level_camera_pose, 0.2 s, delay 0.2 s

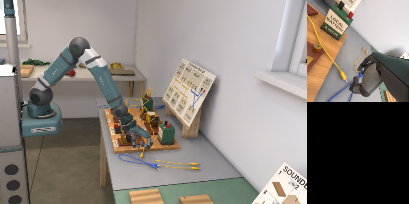R -8 699 1242, 2 100 -9, 100 -3 -9, 11, tips 17 28 106, 17 66 108, 6 43 74. Base. Camera 755, 2 33 94, 100 -7 0
R498675561502600491600497491011t500500500i500500500m500500500 B500500500

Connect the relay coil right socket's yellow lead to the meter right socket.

R498684565503600491600497495011t500499500
